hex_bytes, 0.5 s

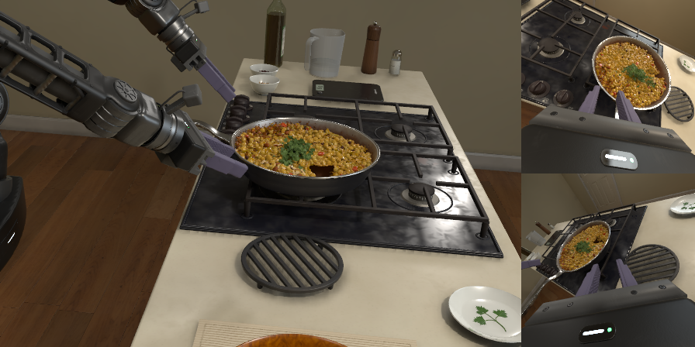R -24 448 960, 65 53 54, 48 26 -84, 37. L -47 445 1307, 68 73 -3, 6 -9 -99, 38. Camera 624, 2 44 90, 100 -6 0

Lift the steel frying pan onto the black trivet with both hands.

A31780CAB5A68CDB19B219FD5D7AE37F49E6512B38
